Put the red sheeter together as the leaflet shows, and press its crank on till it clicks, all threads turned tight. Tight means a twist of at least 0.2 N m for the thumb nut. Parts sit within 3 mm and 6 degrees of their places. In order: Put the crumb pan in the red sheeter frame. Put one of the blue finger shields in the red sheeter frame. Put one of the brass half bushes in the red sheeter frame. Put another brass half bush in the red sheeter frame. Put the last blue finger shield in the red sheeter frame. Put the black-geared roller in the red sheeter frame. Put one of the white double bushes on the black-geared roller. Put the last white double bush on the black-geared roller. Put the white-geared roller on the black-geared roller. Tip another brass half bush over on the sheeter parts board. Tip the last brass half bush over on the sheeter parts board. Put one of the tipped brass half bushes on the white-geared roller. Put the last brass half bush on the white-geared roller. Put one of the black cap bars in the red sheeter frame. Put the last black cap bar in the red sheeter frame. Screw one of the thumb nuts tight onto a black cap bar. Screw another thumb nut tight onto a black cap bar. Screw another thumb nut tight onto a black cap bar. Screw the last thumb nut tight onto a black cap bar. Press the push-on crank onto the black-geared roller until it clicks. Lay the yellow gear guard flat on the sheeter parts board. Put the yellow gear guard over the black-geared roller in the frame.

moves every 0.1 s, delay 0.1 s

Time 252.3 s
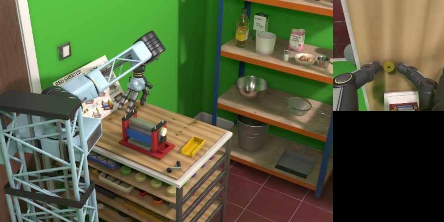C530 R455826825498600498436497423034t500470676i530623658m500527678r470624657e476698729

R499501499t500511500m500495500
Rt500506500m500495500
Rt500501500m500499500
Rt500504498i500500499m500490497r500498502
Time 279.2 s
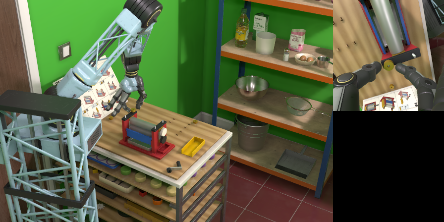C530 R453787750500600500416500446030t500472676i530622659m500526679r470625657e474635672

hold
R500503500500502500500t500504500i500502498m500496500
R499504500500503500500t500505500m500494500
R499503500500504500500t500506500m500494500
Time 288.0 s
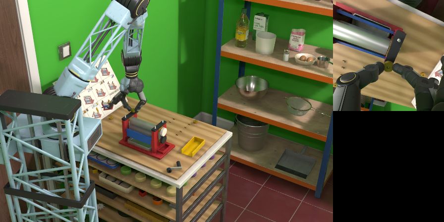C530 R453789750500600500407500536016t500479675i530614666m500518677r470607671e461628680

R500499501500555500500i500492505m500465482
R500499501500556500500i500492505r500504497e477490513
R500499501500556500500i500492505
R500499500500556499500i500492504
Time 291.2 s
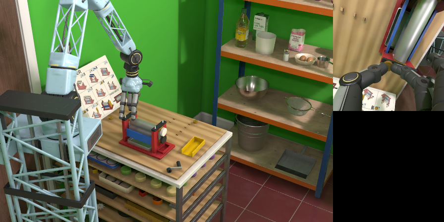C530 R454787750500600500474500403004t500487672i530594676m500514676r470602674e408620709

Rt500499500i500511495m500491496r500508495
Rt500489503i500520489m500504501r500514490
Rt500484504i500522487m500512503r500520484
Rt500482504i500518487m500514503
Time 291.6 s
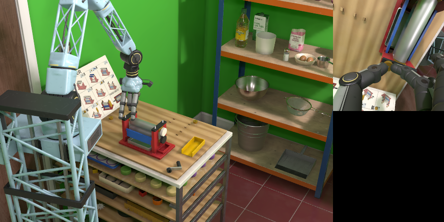C530 R454787750500600500474500403005t500487672i530604672m500515675r470607671e408620709

Rt500486503i500513490m500515504r500514488
Rt500495501i500505495m500514504
Rt500499500i500505496m500504501r500509492
Ri500505496m500498500r500505496
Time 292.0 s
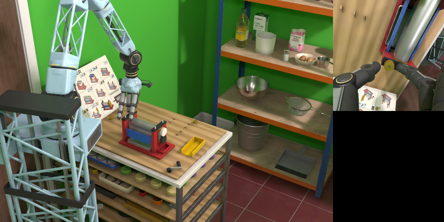C530 R453789751500600500475500403037t500470676i530621661m500530679r470619662e408621710

Rr500505496
Rt500501500i500503497m500497499r500502498
hold
hold
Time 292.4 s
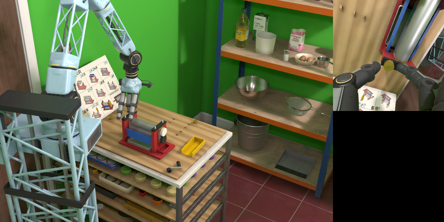C530 R453789750500600500475500403034t500470676i530624657m500528678r470623658e408621710

R503494500500497500500t500498500m500502500
R506487500500493500500m500502500r500503497
R514483501500484500500
R521483502500476500500
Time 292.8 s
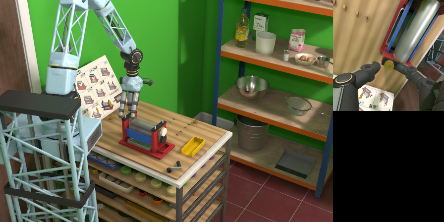C530 R454786750500600500481500402036t500469676i530625657m500529678r470623659e408620708

R529486504500468500500
R534489504501463500500
R536490504501460500500
R537490504501459500500
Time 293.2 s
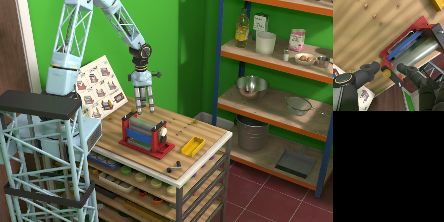C530 R466780752500600500527500404037t500469676i530625657m500529678r470623659e415618703

R536490504500459500500e531502488
R536490504501459500500
R536491504501460500500
R535492505501460499500
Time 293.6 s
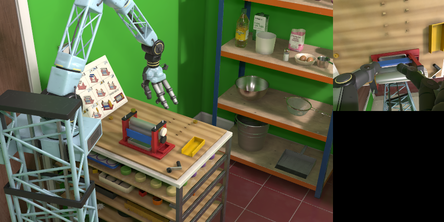C530 R481776754500600501576501435037t500469676i530625657m500529678r470623659e427619699

R534494508501460499500
R534496510501459499500
R534499511501459500500
R534501512501459500500
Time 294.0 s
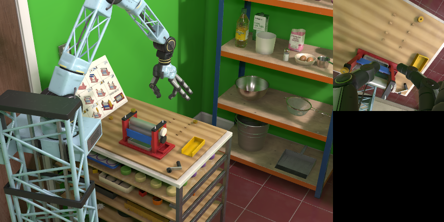C530 R495774757500600501599500486037t500469676i530625657m500529678r470623659e438622696

R533504513501460499500
R532508514501460499500
R531519516501460499500e538525501
R531530518501459499500e542533504
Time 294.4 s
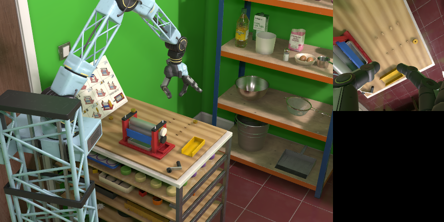C530 R508776763499600502591500542037t500469676i530625657m500529678r470623659e451629695

R530542520501459499500e544540508
R529548521501459499500e543546510
R528551522501460499500e542550510
R529551521501460498500e540553509
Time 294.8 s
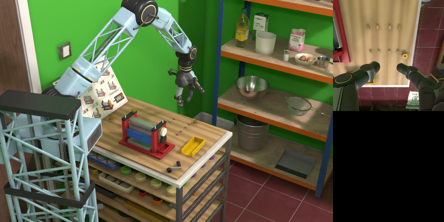C530 R520793771499600502553499585037t500469676i530625657m500529678r470623659e469644698

R528550521501461498500
R526548520502463498500
R522540517502469499500
R516530513501476499500
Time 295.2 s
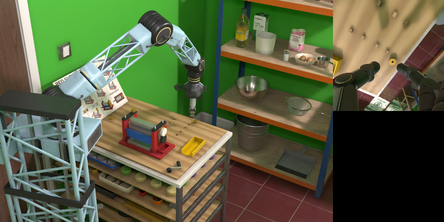C530 R531812780499600503503497600037t500469676i530625657m500529678r470623659e484666701

R509516508501486499500
hold
R500500500
hold
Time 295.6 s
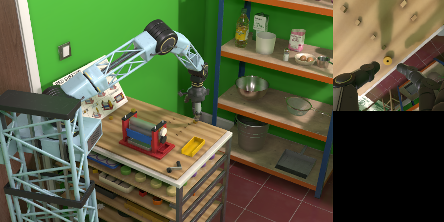C530 R534818783499600503486497599037t500469676i530625657m500529678r470623659e489677703

hold
R500506500500509499500
R500511500500517499500
R500516500500517500500
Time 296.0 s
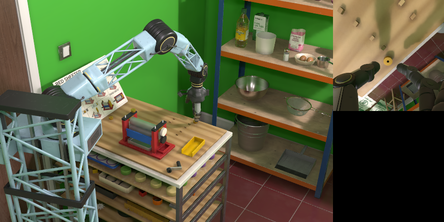C530 R534820782500600503493497600037t500469676i530625657m500529678r470623659e488676703

R500516500500511500500
R500514499500505500500
R499511500
R499507500
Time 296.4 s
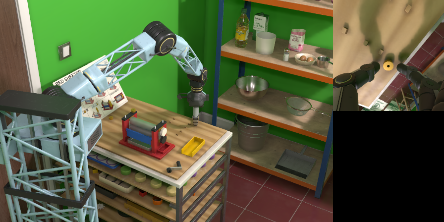C530 R535825782500600503507497600037t500469676i530625657m500529678r470623659e488679706

hold
hold
R500501500t500503500m500497500r500502498
Rt500506500m500493500
Rt500510500m500490500
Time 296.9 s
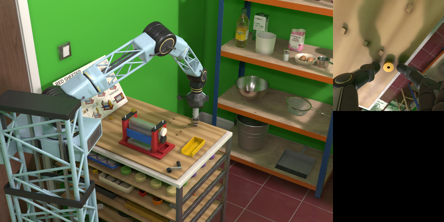C530 R534826782500600503507497600035t500470676i530625657m500528678r470622659e488680707

Rt500501500m500498500
Rt500506498i500497503m500492497r500501499
Rt500511497i500493506m500484494r500498502
Rt500515495i500493506m500478492r500494505
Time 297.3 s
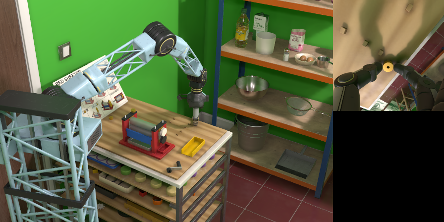C530 R534826782500600503507497600021t500475675i530624658m500520677r470621660e488680707

Ri500492506m500482493r500492506
Ri500492506m500482493r500491506
Rt500513496i500492506r500493505
Ri500492505r500492505
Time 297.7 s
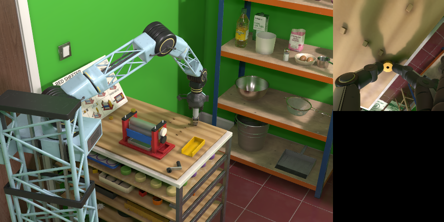C530 R534826782500600503507497600018t500477675i530614666m500518676r470611668e488680707

R500496500i500492505r500492505
R499489500i500492505
R497477496500496500500i500492505r500495503
R492466490500491500500
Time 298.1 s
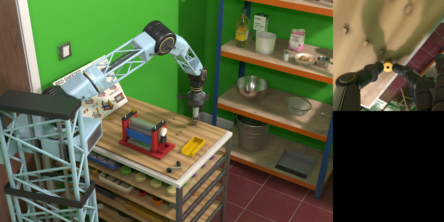C530 R534824782500600503507497600017t500477675i530604672m500518677r470604673e487679707

R486457481500483500500
R479451474499476500500
R475447469499471500500e491451460
R472446467499468500500e490452456
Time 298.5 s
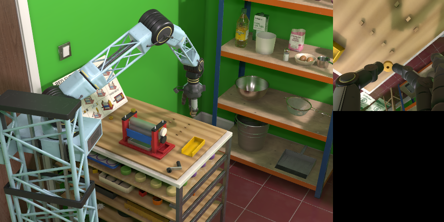C530 R528806774500600503480497598017t500477675i530600675m500518677r470601674e485664698

R471450464499466501500
R470457462498464501500
R469469460498462501500
R467481458499460501500
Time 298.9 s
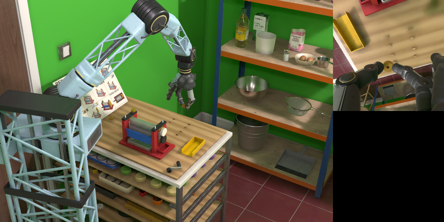C530 R517787760500600502437498578017t500477675i530600675m500518677r470601674e480645680

R465491456499459501500
R464497455499458502500
R464500455499458502500e497488461
R465501456499458502500e497490461
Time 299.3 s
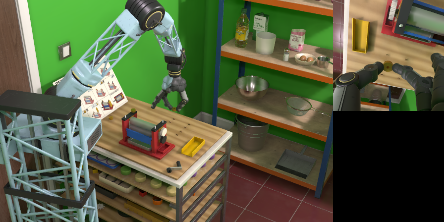C530 R503784742499600501405499531017t500477675i530600675m500518677r470601674e476635664

R469501461499463501500e497492466
R474500469499470501500e496494473
R483500480499480501500e498496482
R492500490e500499491
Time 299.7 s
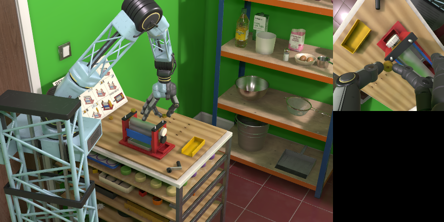C530 R491784727499600499402499483017t500477675i530600675m500518677r470601674e474631651

R498500498500498501500e501500497
hold
hold
R500502499500503498500
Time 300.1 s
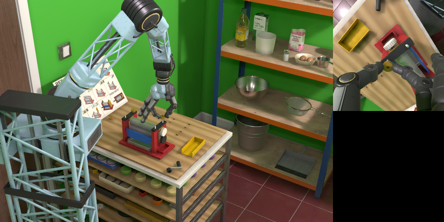C530 R490784726498600499402498479017t500477675i530600675m500518677r470601674e474631648

R500505499501505495500
R499505500
R499505500
R500505500
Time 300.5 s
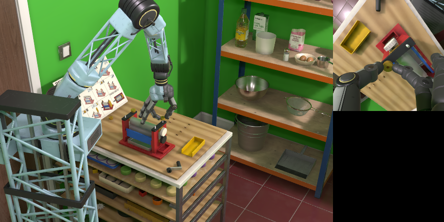C530 R490786726502600500402502483017t500477675i530600675m500518677r470601674e471629651

R500505500
hold
R500501500
hold
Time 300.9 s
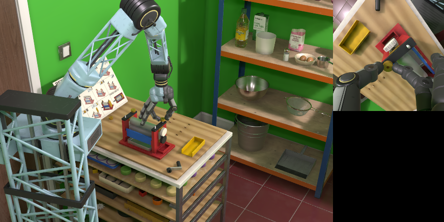C530 R490787726502600500401502483017t500477675i530600675m500518677r470601674e472630652

hold
hold
hold
R500501500
R500503500
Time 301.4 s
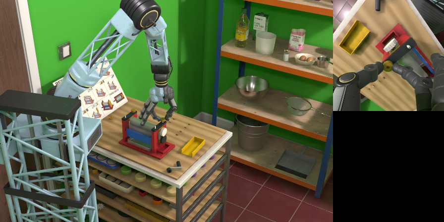C530 R490787726502600500402502483017t500477675i530600675m500518677r470601674e472630652

R500503500
hold
hold
R500501500500512499500m500483494r500499500
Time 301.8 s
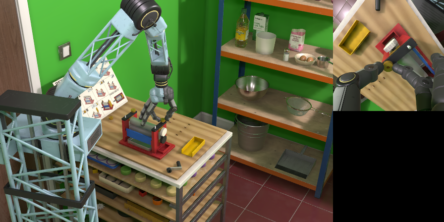C530 R490788726502600500402502483017t500478675i530600675m500518677r470601674e473630653

R500501500500525499500
R500500500500539500500t500511496m500485495r500499500
R501501501500547500500r500497501
R501501501500553500500t500510496r500496502
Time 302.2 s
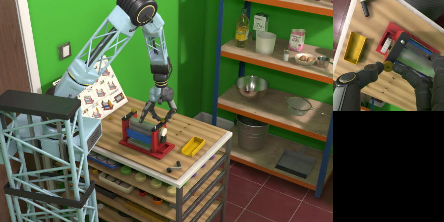C530 R490788726502600500402502521017t500478675i530600675m500519677r470600674e469628657

R500500501500554500500r500496502
R501500500500556500500e486494520
R501501500500557500500
R501501500499557500500
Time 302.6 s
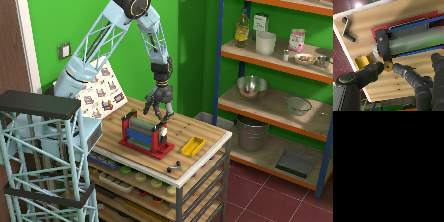C530 R491788726501600498444502583018t500478675i530600675m500519677r470596676e463625665

R501500500499557499500
R501500500500558499500
R501500500500559500500e488497516
R501501500500560500500
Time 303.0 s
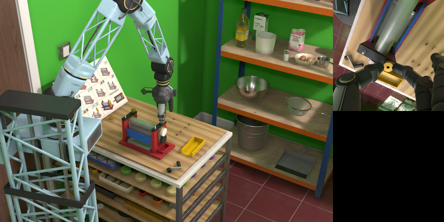C530 R491788726500600498522502598018t500478675i530600675m500518677r470595676e456622674

R501501500500560500500
R501500500500560499500
R500500499500560500500
R500500500500560500500
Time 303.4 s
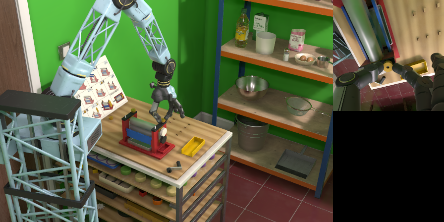C530 R491788726498600499588502548017t500477675i530600675m500518677r470595676e451621680

R500501500500560500500e487499515
R500500500500560500500
R500500499500560500500
R499501500499560500500
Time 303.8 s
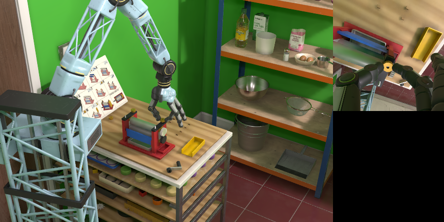C530 R491788725497600501594503466017t500477675i530600675m500518677r470595676e445621686

R499501500499559500500
R499500500500557500500
R499500500500557499500
R499501501499557499500e482503520
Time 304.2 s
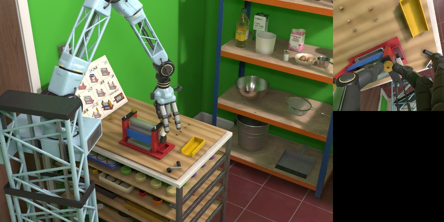C530 R491788725499600503539503408017t500477675i530600675m500518677r470595676e438621694

R499501501499556500500
R499500501500555500500
R499500501500555500500
R499501501500554500500
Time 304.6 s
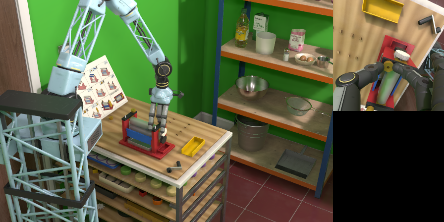C530 R491788725501600503462503407017t500478675i530600675m500519677r470595676e431622702

R500501501500539500500
R500500501499518500500
hold
R499501501
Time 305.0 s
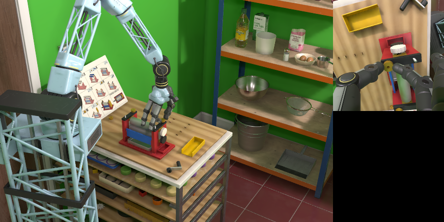C530 R490788725502600502425502433017t500478675i530600675m500519678r470595676e425624709

R499501501500499500500
Rt500506498m500490496
R500499500500498500500t500501499m500498499
R500498500500494500500t500499500m500501500
R500498500500485500500
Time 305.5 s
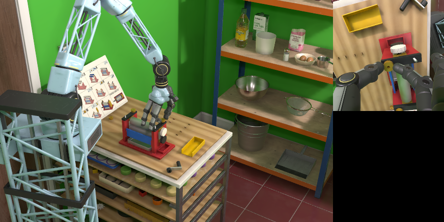C530 R491788725502600502426503433019t500478675i530600675m500520678r470595676e424624709

R500498500500473500500t500499500
R501498499500460500500t500498500m500501500
R501498499500450500500t500496500m500502500
R501498499500445501500t500497500m500502499
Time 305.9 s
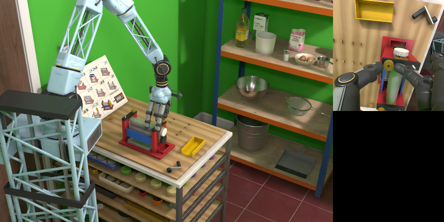C530 R491787725501600502461502408023t500476675i530600675m500522678r470595676e427623705

R501499500500444501500t500499500i500505497m500503500r500505497
R500500500500444500500t500499500i500514491r500517491e519496478
R500500500500443500500t500499501i500519487r500519489
R500500500500443500500t500498501r500516489
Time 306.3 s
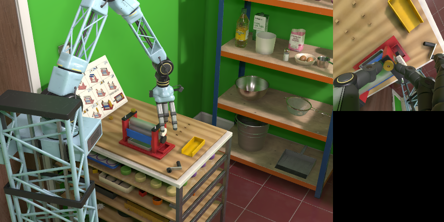C530 R491787725500600502537502407027t500474675i530608670m500525678r470606671e435621696

R501500501500443500500i500512491m500501500r500508494
R500500500500443500500i500507494r500507494
R500499500500442500500i500505496r500507494
R500500500500442500500r500505496e517500480
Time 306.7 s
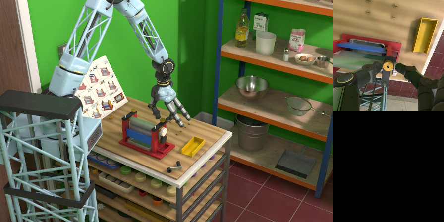C530 R491787725499600500593501463030t500473676i530622659m500525678r470615665e441620689

R500500500500441500500i500504496r500506495
R500500500500441501500i500502498
R499500500500441501500r500505496
R499500500500442500500i500503497r500505496
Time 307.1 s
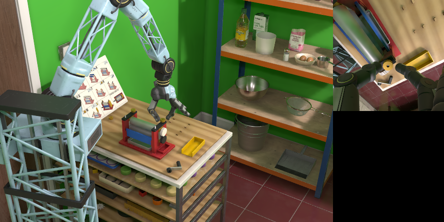C530 R491787726499600499590501544030t500473676i530622659m500526678r470618663e447620682

R500500500500442500500
R500500500500443500500r500504496
R500501500501443501500r500503497e519504478
R499501500501443501500
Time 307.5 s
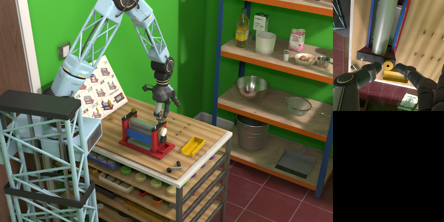C530 R491787726500600499530501596030t500473676i530622659m500526678r470623659e453621675

R500500499500443501500
R499500500500444500500
R499500500500445500500e518507477
R500500499501446501500
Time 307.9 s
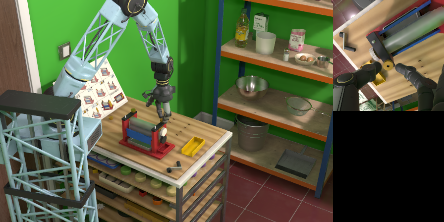C530 R490787726500600499452501588030t500473676i530622659m500526678r470625657e460623667

R501500499501446501500
R500500499500447501500
R499500500500447500500
R500500500500448500500
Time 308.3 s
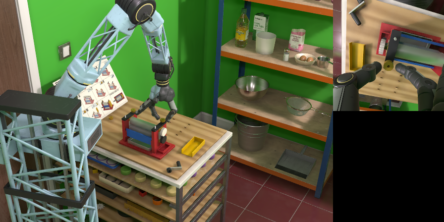C530 R491787725500600500405500531030t500473676i530622659m500526678r470625657e468627658

R500501500500454501500
R500501500500472501500
hold
hold
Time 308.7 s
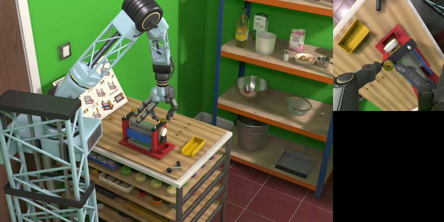C530 R491787725500600500402500478030t500473676i530622659m500526678r470625657e474631651

hold
hold
R500501500500501500500t500502500i500502498m500498500
R500502500500502500500t500505500m500495500
R500502500500505500500
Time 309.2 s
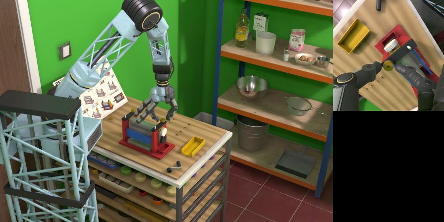C530 R491787725500600500402500479029t500473676i530622659m500525678r470625657e474631651

R500501500500509500500t500504500i500503497m500495500e499499502
R499500500500518499500t500501499m500497499
R499500500500529499500t500505498i500501499m500491497r500495504
R499500501500541500500t500509496i500497503m500485494r500493506
